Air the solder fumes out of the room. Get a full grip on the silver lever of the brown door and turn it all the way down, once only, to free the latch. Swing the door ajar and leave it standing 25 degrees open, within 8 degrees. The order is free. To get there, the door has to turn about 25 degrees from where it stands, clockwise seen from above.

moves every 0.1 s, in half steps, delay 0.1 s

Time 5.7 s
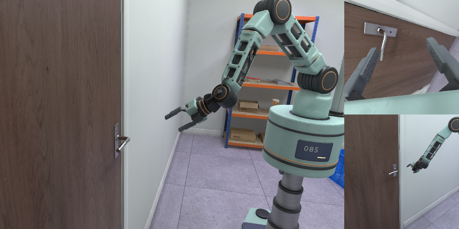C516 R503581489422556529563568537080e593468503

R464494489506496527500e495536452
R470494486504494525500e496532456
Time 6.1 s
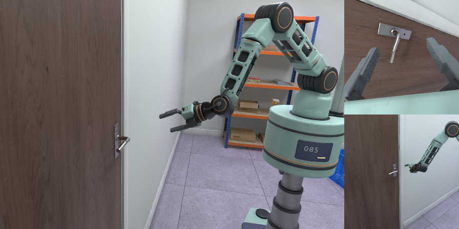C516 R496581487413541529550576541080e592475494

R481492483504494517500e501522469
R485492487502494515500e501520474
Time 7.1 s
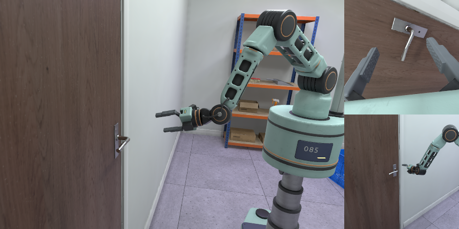C516 R492579483407527525536581545080e592481486

R499502499500498500476
R483512492494498500500
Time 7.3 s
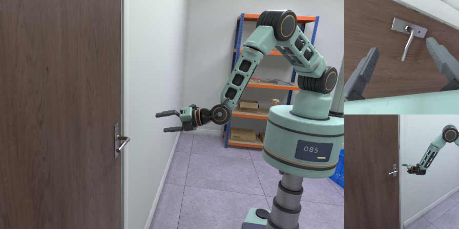C516 R492579482407527525536581545080e592481486

R462526482489496503500
R441540473482494505500
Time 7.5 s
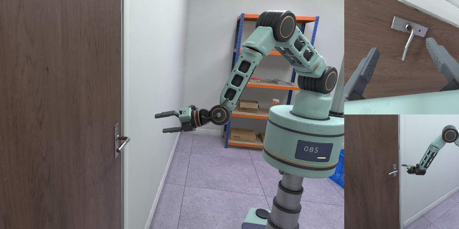C516 R490580482407527524536582544070e591482486

R427548467481492507500
R422550465476490508500
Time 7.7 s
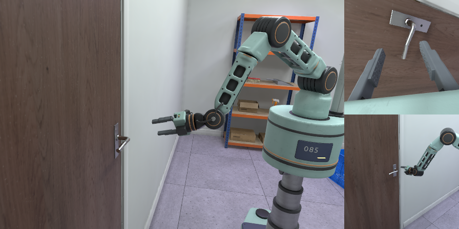C516 R484584479406527521533586540056e588487486

R419550465475490507500
R415548466472490507500
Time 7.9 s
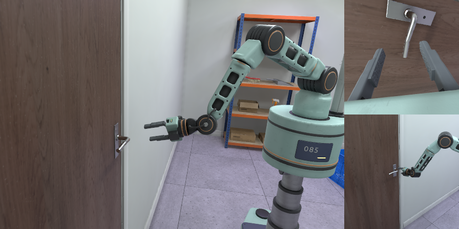C516 R476589475405526516530589534056e584494487

R413544468471488509500
R411540471469488510500
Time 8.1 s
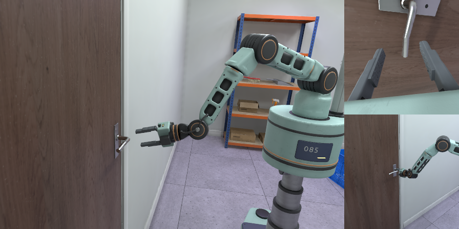C516 R468594472404525511527593527056e580502488

R412534475469488510500
R423526482474490509500
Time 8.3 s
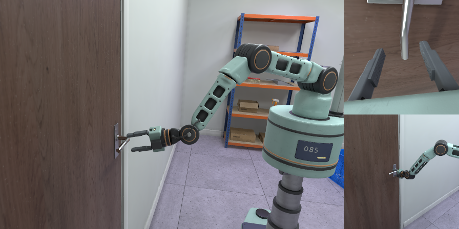C516 R459598469403522505523596518056e577511491

R436520488483492507500
R454512494
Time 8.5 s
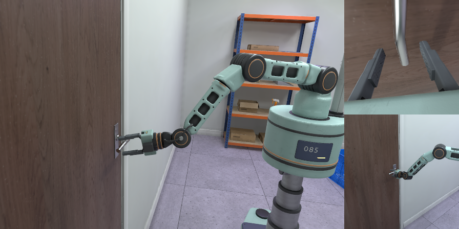C516 R452600468402520501520597511056e574520493

R470506497
R486500498
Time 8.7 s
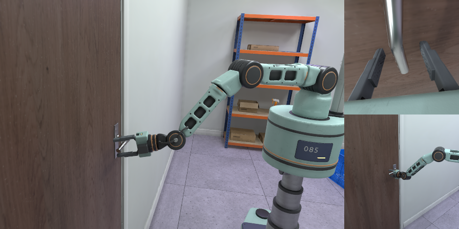C516 R448602467402519499519598510056e573526494

hold
hold
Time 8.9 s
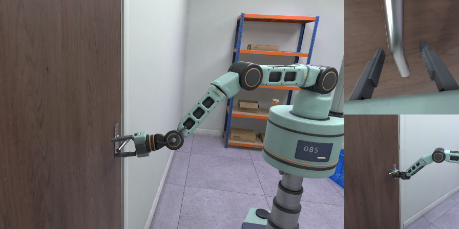C516 R447602467402519499519598510056e572528495

R500498500500500500460
R500498500500500500460
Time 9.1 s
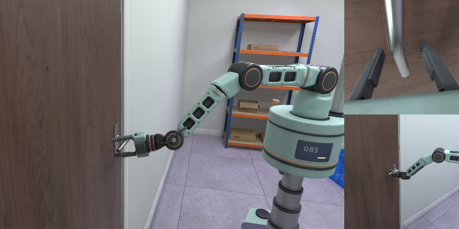C516 R447602467402519499519598510056e572529495

R500498500500500500460
hold
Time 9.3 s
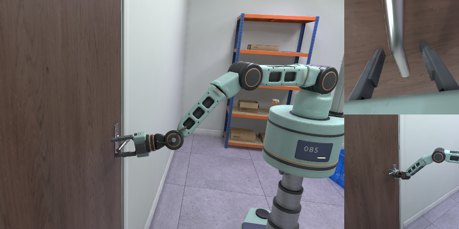C516 R447601467402519499519598510054e572528495

R501500501500500500460
R501500501500500500478
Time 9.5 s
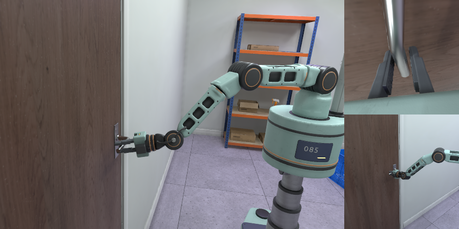C516 R447601467402519499519598510015e572529495

hold
hold
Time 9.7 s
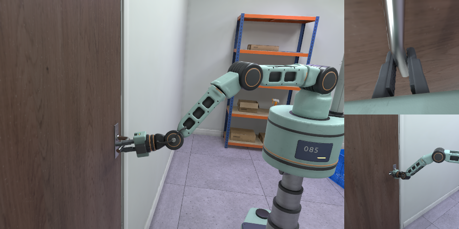C516 R447601467402519499519598510015e572528495

hold
hold
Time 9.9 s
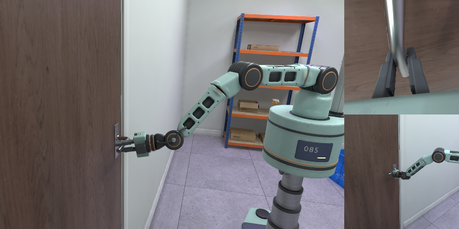C516 R447601467402519499519598510015e572528495

R500510503513500498500
R499522504525500496500
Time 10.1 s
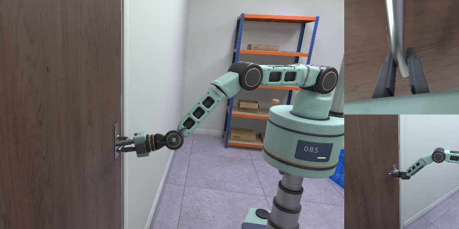C516 R447601467402519499519598510015e572528495

R502532507539500492500
R502538510545500492500
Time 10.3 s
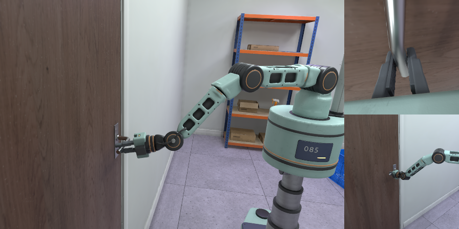C516 R447603467402520501520596518015e573530494

R502540513548500492500
R502540515549500493500e507536493
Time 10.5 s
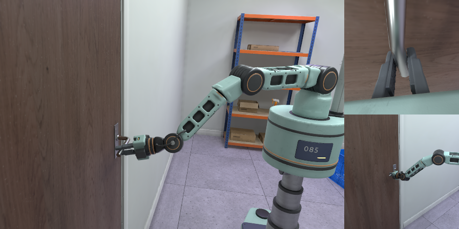C516 R447606468402522504522592531015e574532492

R504538520551500492500e507530493
R504538522551500492500
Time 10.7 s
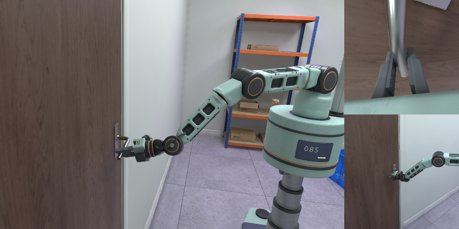C516 R447609469403522507523587545016e574535490

R504538525549500490500
R504536528549500490500
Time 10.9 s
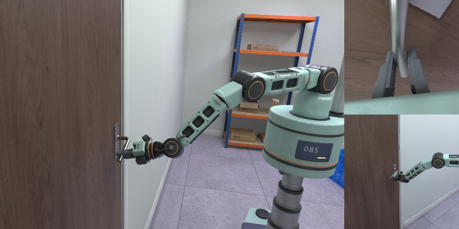C516 R447612471403523510525578557016e575538490

R504532528545500492500
R504528528539500492500
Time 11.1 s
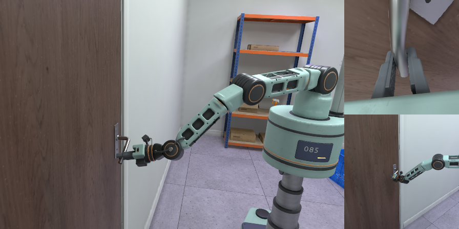C516 R447614472404524513526569567016e575541489

R504522522527502494500
hold
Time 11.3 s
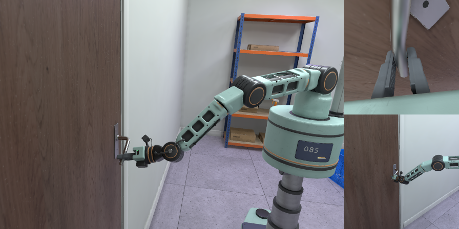C516 R448616474404523516527562574016e576543488

R501514514
hold
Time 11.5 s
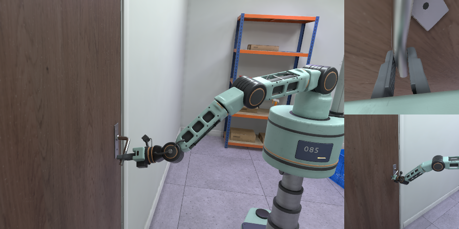C516 R448616474404523516527560575017e576544488

hold
hold
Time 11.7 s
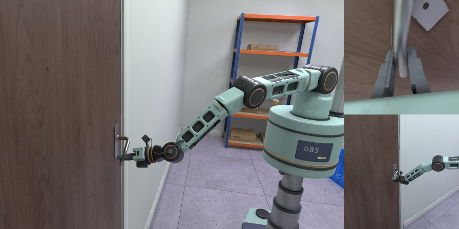C516 R448616474404523516527560575017e576544488

R516514512505504497500
R532514510505506497500
